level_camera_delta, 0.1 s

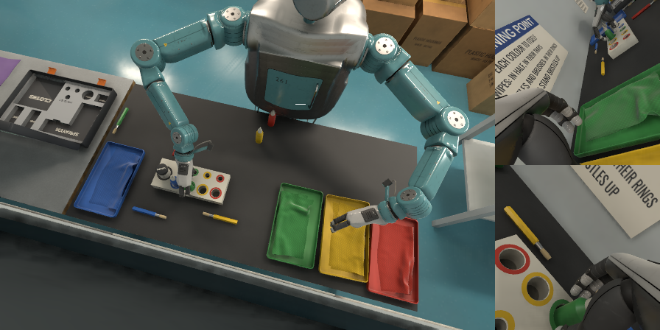R -209 940 308, -6 100 -2, -15 -3 -99, 46, tips 15 16 125, 21 77 126, 4 77 126. L 336 860 147, -16 98 -10, 95 18 23, 64, tips 15 -7 124, 21 -86 125, 4 -86 125. Base. Camera 1003, 1 92 38, 100 -2 0

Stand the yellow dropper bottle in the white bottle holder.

R500498500500500500501t500500500i500500500m500499500 L500500500500500500499t500500500i500500500m500500500 B500500500
